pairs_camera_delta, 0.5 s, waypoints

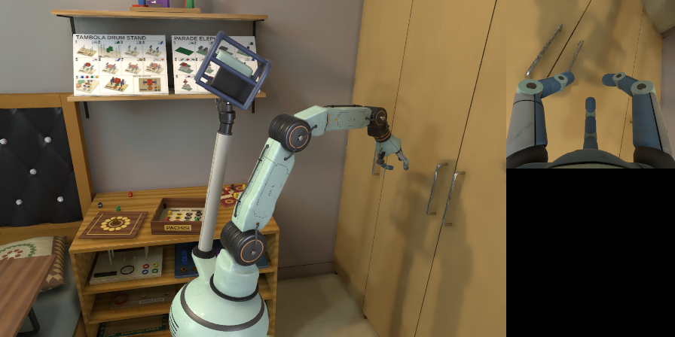R 559 -18 1331, 57 64 51, -37 -35 86, 46, tips 0 -36 146, 25 14 145, -25 14 145. Base. Camera 858, 1 -93 -36

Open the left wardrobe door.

position x=+111 y=+39 z=+13 rotation rx=+4.9 ry=+4.6 rz=-10.8 grip=+3 thumb thumb_x=+0 thumb_y=+3 thumb_z=+1 index index_x=+4 index_y=+2 index_z=+2 middle middle_x=-4 middle_y=+3 middle_z=+2 | base forward=+0 left=+0 turn_left=+0.0
